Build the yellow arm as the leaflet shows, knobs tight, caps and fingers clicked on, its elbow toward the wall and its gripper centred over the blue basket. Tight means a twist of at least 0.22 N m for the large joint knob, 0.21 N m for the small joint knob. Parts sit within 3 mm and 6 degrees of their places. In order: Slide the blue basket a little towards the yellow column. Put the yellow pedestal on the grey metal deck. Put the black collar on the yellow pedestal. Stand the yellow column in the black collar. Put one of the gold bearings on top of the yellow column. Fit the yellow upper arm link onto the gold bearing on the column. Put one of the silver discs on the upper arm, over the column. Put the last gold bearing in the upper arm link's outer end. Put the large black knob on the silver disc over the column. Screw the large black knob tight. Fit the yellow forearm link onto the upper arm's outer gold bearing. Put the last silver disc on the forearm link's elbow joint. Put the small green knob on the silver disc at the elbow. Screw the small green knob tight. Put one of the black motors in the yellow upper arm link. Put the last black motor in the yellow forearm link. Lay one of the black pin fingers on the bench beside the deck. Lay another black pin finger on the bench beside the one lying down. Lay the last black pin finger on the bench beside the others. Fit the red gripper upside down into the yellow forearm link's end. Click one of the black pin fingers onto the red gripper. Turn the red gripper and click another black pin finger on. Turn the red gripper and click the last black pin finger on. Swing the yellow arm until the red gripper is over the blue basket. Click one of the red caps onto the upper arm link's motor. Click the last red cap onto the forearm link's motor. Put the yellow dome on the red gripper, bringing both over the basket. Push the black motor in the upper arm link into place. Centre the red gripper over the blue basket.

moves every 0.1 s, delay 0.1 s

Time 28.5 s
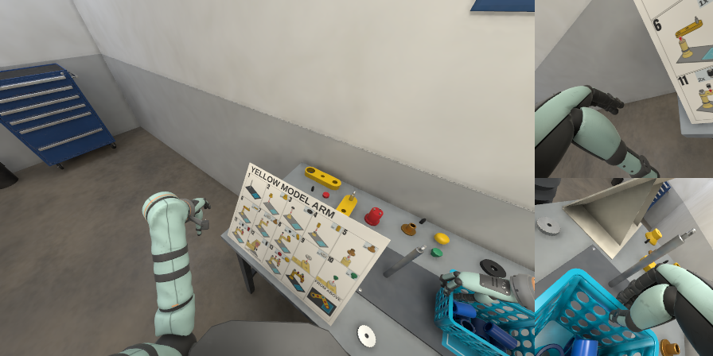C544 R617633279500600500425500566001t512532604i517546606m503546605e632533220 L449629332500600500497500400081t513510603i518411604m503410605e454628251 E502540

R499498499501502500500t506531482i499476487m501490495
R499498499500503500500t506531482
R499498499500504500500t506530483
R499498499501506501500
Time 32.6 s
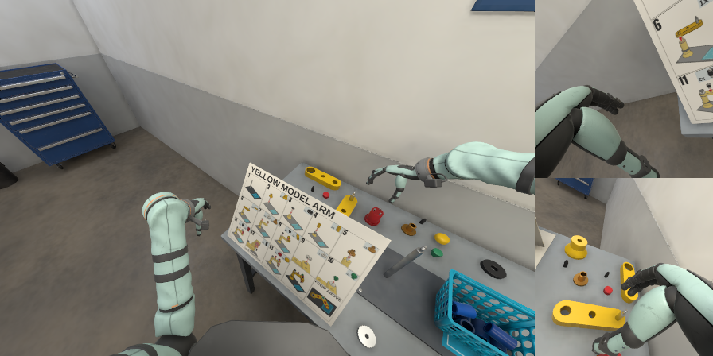C544 R588606344477597490462500593070t513498604i518580605m504581605e629538260 L449629332500600500497500400081t513510603i518411604m503410605e454628251 E502540

R459502534499509505500
R457502531500509505500
R454502527500509505500
R452502524500509505500
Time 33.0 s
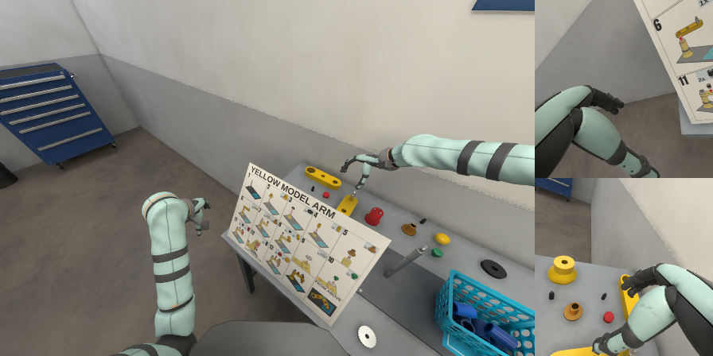C544 R569608359468594492475500597070t513498604i518580605m504581605e620540277 L449628331500600500497500400081t513510603i518411604m503410605e454628251 E502540

R452502522500509505500e466492533
R450503519500508505500
R449503517500508505500
R450507516500508505500
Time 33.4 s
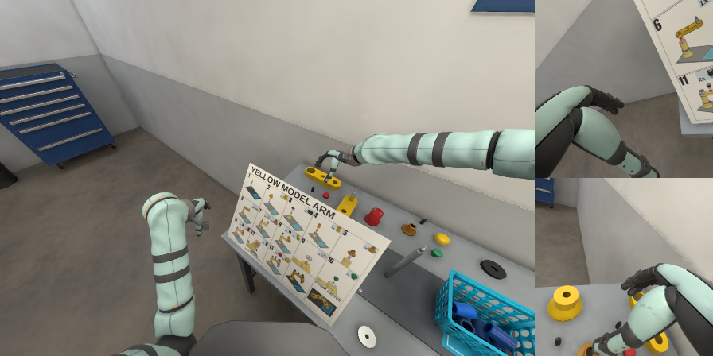C544 R551609368461592494486500599070t513498604i518580605m504581605e606538291 L449629331500600500497500400081t513510603i518411604m503410605e454628250 E502540

R452512515501507504500
R455521512501507503500e458512522
R461530511501506503500e472536517
R472538509501505504500
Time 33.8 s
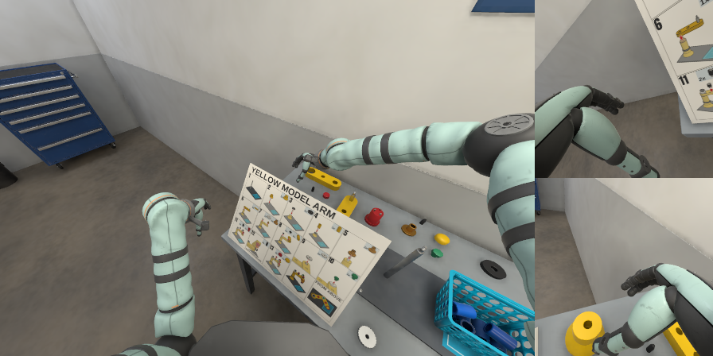C544 R530616375454589498497500600070t513498604i518580605m504581605e588538302 L449629331500600500497500400081t513510603i518411604m503410605e454628250 E502540

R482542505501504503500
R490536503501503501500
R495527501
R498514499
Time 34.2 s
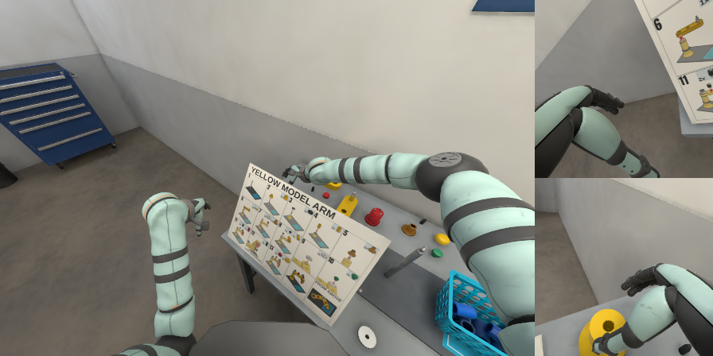C544 R520634378451587501503500600070t513498604i518580605m504581605e581556305 L449629331500600500497500400081t513510603i518411604m503410605e454628250 E502540

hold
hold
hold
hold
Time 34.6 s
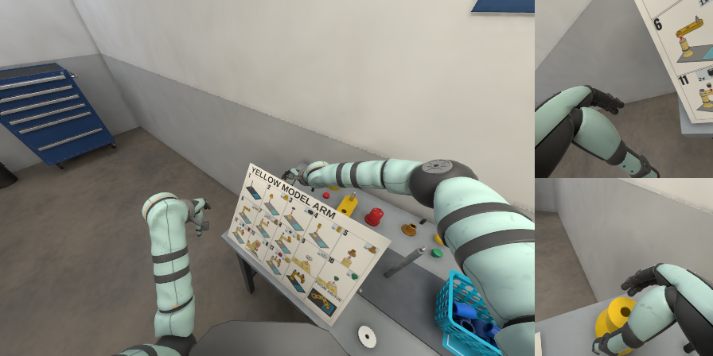C544 R520636378451587502503500600070t513498604i518580605m504581605e580560305 L449629331500600500497500400081t513510603i518411604m503410605e454628250 E502540

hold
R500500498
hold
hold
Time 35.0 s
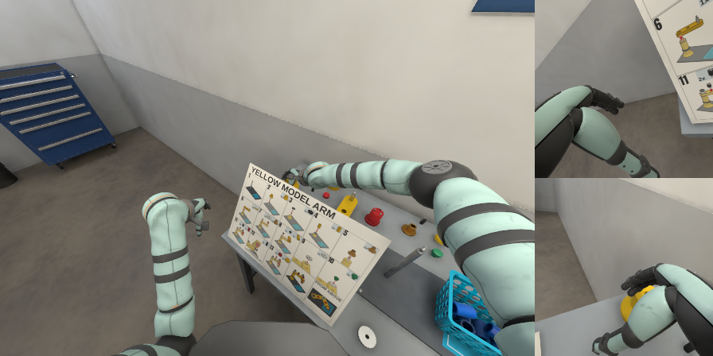C544 R520637378451587502503500600070t513498604i518580605m504581605e580561305 L449629331500600500497500400081t513510603i518411604m503410605e454628250 E502540

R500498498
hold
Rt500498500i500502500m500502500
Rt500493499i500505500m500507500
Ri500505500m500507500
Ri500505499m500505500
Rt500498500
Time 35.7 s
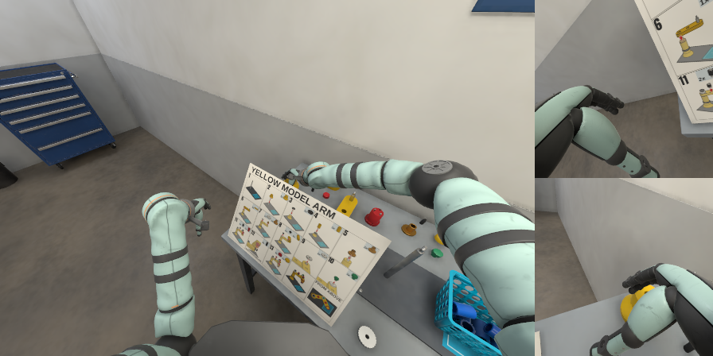C544 R520637378451587502503500600081t512492603i518587605m504587605e580561305 L449629331500600500497500400081t513510603i518411604m503410605e454628250 E502540

hold
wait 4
R500497498
R500492498
R500486498
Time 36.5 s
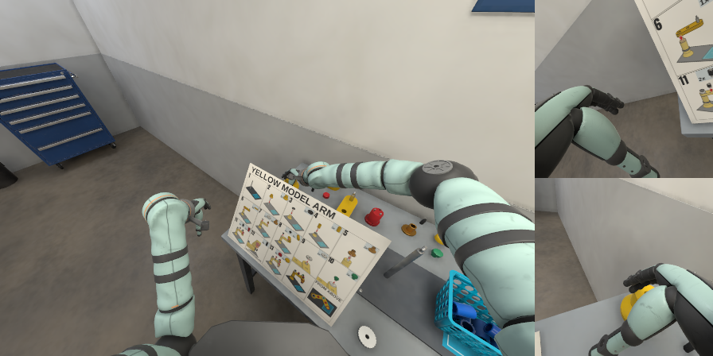C544 R520637378451587502503500600081t512491603i518588604m504588605e580561305 L449629331500600500497500400081t513510603i518411604m503410605e454628250 E502540

R500483499
R500482498
R500483498e500485501
R500485498e498487502
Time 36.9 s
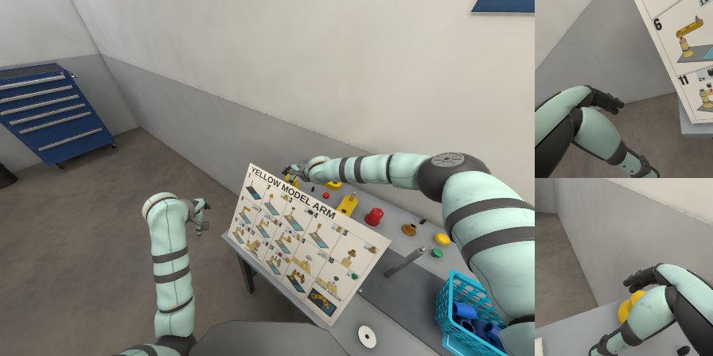C544 R520630378451587502503499600081t512491603i518588604m504588605e582556305 L449629331500600500497500400081t513510603i518411604m503410605e454628250 E502540

Re498493501
R499497498
R499498498
hold
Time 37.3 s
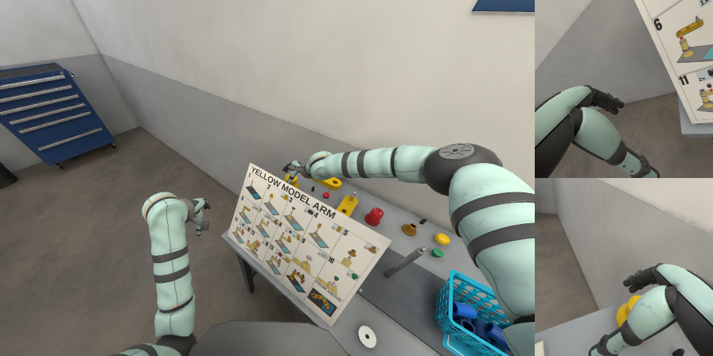C544 R520627378451587502503500600081t512491603i518588604m504588605e582552305 L449629331500600500497500400081t513510603i518411604m503410605e454628250 E502540

hold
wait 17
R500510498500500501500t500504501i500497501m500498500
R500520498t500507501i500492501m500495500
R500521499i500493501m500495500
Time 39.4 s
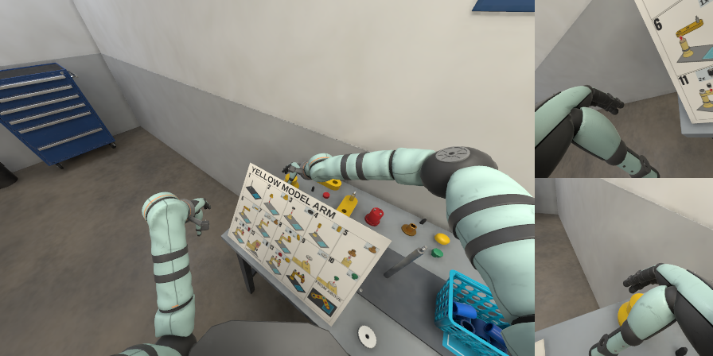C544 R520630378450587501503500600081t512493604i518586605m504587605e582554305 L449629331500600500497500400081t513510603i518411604m503410605e454628250 E502540

R500518499t500503500i500497500m500499500
R500510498t500508501i500496501m500497500
Rt500501500i500499500
Rt500505500i500497500
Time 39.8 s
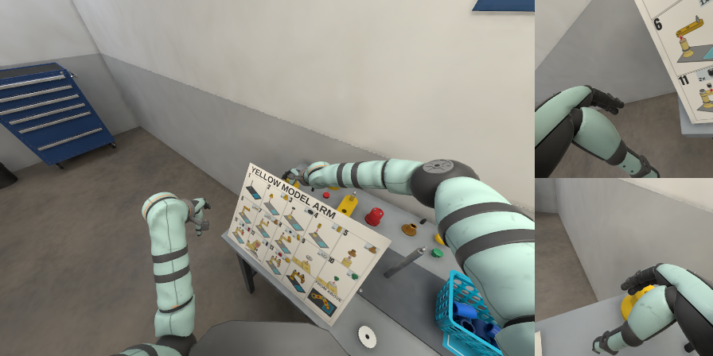C544 R520637378450587502503500600068t513500605i518579606m504583605e580560305 L449629331500600500497500400081t513510603i518411604m503410605e454628250 E502540

Rt500497499i500502499
R500499499t500494500i500505500m500502501
Rt500489499i500507500m500508500
Rt500491499i500507499
Ri500505499
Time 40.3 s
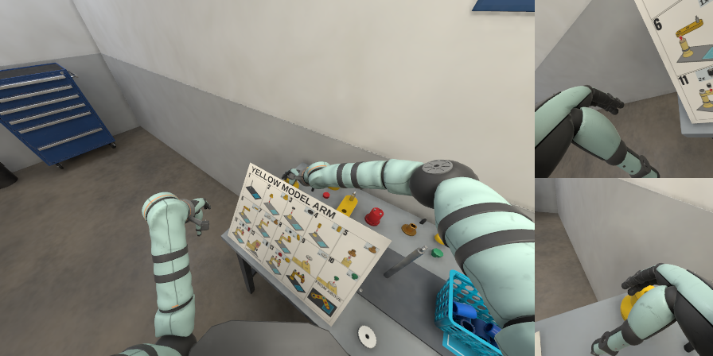C544 R520637378450587502503500600077t513495605i518584606m504584606e580561305 L449629331500600500497500400081t513510603i518411604m503410605e454628250 E502540

hold
hold
hold
hold
hold
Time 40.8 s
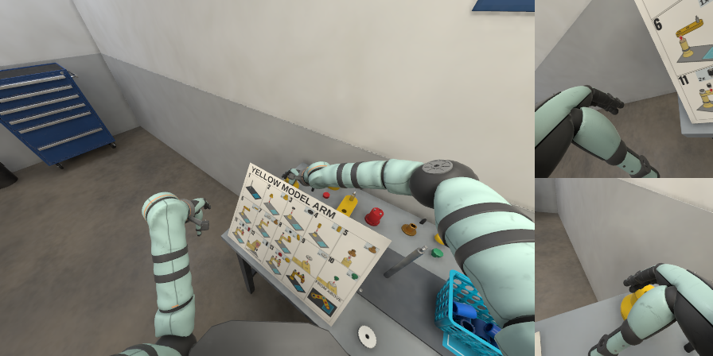C544 R520637378450587502503500600081t512490603i518589604m504589605e580561305 L449629331500600500497500400081t513510603i518411604m503410605e454628250 E502540

hold
R500497498
R500492498
R500486498
R500482498
R499482498
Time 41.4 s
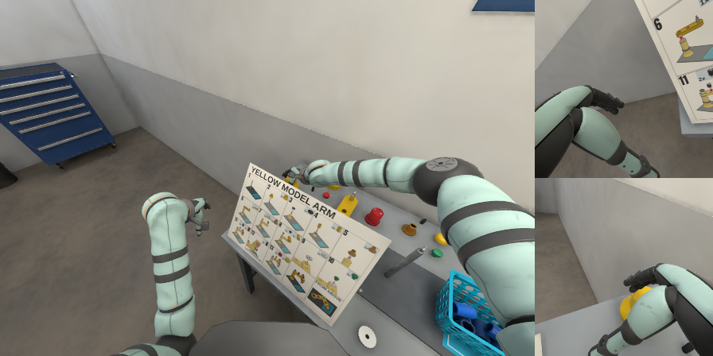C544 R520634378450587502503500600081t512490603i518589604m504589605e581558305 L449629331500600500497500400081t513510603i518411604m503410605e454628250 E502540

R499484498
R500486498
R500491498
hold
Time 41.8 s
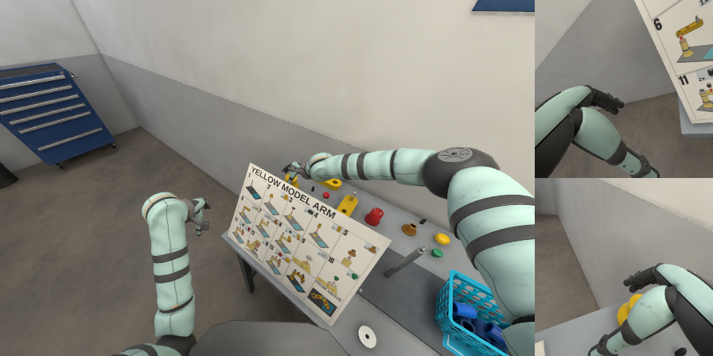C544 R520627378450587502503500600081t512490603i518589604m504589605e583553305 L449629331500600500497500400081t513510603i518411604m503410605e454628250 E502540

hold
hold
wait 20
R499509499t500508501i500492501m500494500e493506502
R499520499
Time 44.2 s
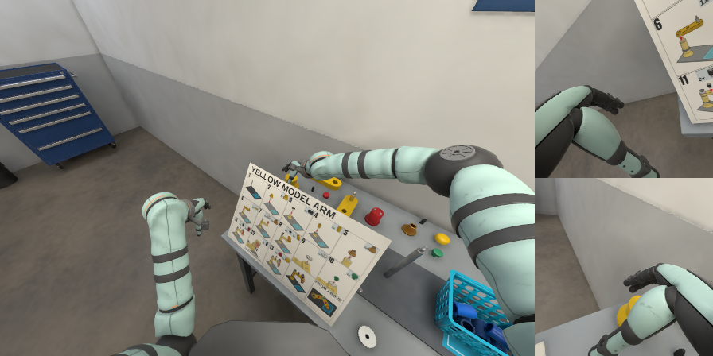C544 R520627378450587502503500600081t512490603i518589604m504589605e583553305 L449629331500600500497500400081t513510603i518411604m503410605e454628250 E502540

R500522499m500495500
R500519499t500504500i500498500
R500510499t500510501i500494501m500496500
Rt500500501i500499500m500498500
